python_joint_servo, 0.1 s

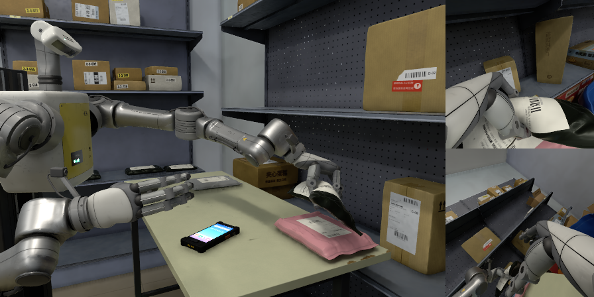R joints -26 26 28 132 -98 17 -138, 437 -370 211, 75 65 7, 63 -75 23, 104, tips 9 -10 133, 25 112 135, 7 113 135, -11 113 131. L joints 89 3 -85 43 56 -45 93, 847 -201 108, 13 -42 -90, -99 -15 -7, 30, tips 12 -8 134, 25 -53 135, 7 -55 137, -11 -76 131. Torso joints 577. Camera 518 -982 370, 5 99 -15, 100 -5 -1
right.servo_j([-0.451, 0.455, 0.481, 2.305, -1.716, 0.300, -2.404])
right.gripper.move(0.104)
right.move_thumb(0.009, -0.010, 0.133)
right.move_index(0.025, 0.112, 0.135)
right.move_middle(0.007, 0.113, 0.135)
right.move_ring(-0.011, 0.113, 0.131)
left.servo_j([1.562, 0.058, -1.481, 0.755, 0.974, -0.780, 1.627])
left.gripper.move(0.030)
left.move_thumb(0.012, -0.008, 0.134)
left.move_index(0.025, -0.053, 0.135)
left.move_middle(0.007, -0.055, 0.137)
left.move_ring(-0.011, -0.076, 0.131)
torso.move(0.577)

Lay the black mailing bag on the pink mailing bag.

left.servo_j([1.558, 0.054, -1.482, 0.750, 0.973, -0.777, 1.626])
left.gripper.move(0.015)
left.move_thumb(0.013, -0.017, 0.134)
left.move_index(0.024, -0.050, 0.134)
left.move_middle(0.007, -0.050, 0.135)
left.move_ring(-0.011, -0.075, 0.131)
